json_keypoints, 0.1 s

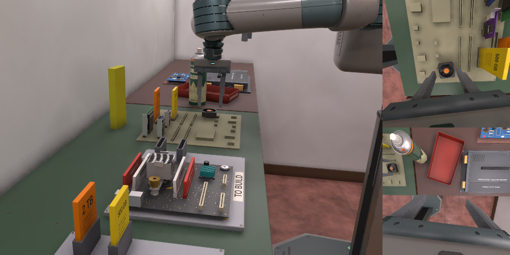R 475 -298 270, 0 0 -100, 0 -100 0, 128. L 545 62 55, 0 1 -100, 97 24 1, 66. Base. Camera 265 1342 411, 25 -91 -33, -96 -27 3
{"right": {"points": [474.9, -298.1, 389.9, 474.6, -223.9, 270.0, 474.6, -371.9, 269.8]}, "left": {"points": [544.7, 61.0, 174.6, 587.1, 72.1, 54.8, 503.3, 51.1, 54.4]}, "base": [0.0, 0.0, 0.000]}

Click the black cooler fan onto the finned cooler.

{"right": {"points": [475.0, -297.8, 389.9, 474.7, -223.8, 270.0, 474.6, -371.8, 269.9]}, "left": {"points": [545.8, 61.6, 170.8, 588.2, 72.8, 51.0, 504.4, 51.8, 50.5]}, "base": [-0.1, 0.0, 0.000]}
